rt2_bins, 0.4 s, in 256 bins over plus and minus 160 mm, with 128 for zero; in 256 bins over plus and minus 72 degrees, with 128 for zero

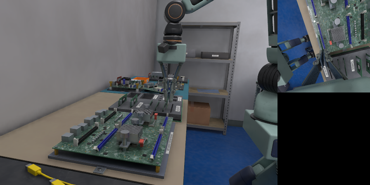R 403 72 90, 0 0 -100, 100 0 0, 2. Base. Camera 354 792 252, 21 -96 -21, -97 -22 3

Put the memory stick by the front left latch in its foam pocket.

0 125 54 127 128 128 128 255 128 128 128
